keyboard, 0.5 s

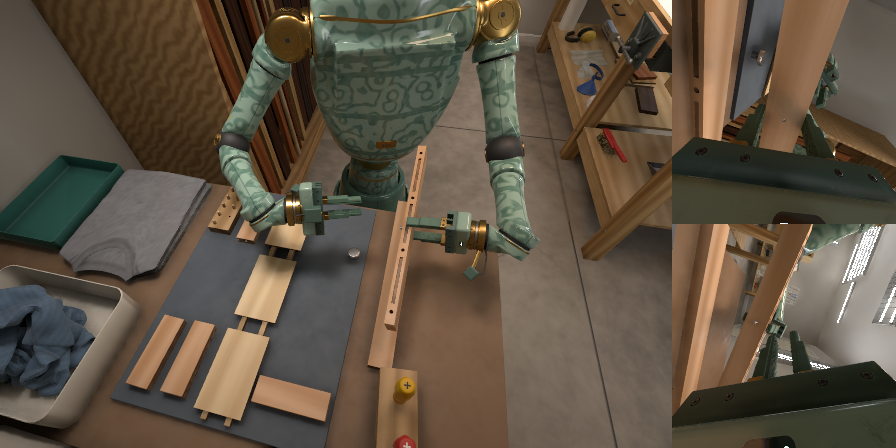R 25 588 487, 100 2 7, -2 -86 51, 18. L 156 641 459, -94 19 29, -22 -97 -8, 50. Base. Camera 1569, -3 80 60, 100 3 0

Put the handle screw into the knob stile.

R> d5 r8 w30 i1 l1 L> d6 f64 s50 k13 l17 x10
